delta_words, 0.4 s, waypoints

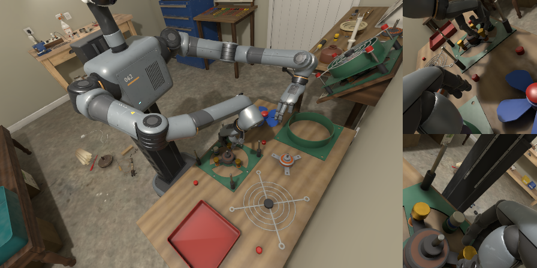R -7 679 547, 0 100 0, -83 0 55, 20, tips 17 28 123, 25 65 124, 6 66 124, -13 40 58. L 274 637 672, 1 100 0, 68 0 73, 96, tips 17 13 122, 29 -106 123, 6 -107 125, -13 -40 67. Base. Camera 731, -15 72 68, 98 20 0

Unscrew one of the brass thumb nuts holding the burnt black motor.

R left 2 away 1 cw 32 open 2t500500499i500502500m500502500r500500499 L left 1 away 1t500500500i500499500m500500500r500500501 B500500500
